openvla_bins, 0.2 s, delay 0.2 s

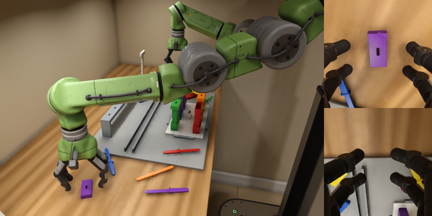R 73 -196 1249, 0 87 49, 97 11 -21, 32, tips 18 -24 147, 18 24 146, -18 24 147, -18 -24 147. L -209 195 699, 1 87 49, -99 7 -12, 69, tips 18 43 146, 18 -43 147, -18 -44 147, -18 43 147. Base. Camera 549, 0 -87 -49

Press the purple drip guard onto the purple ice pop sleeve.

128 128 128 128 128 128 66 128 128 128 128 128 128 128 128 128 128 128 128 127 134 131 128 127 127 67 128 122 128 128 134 128 128 133 128 128 122 128 128 128 128
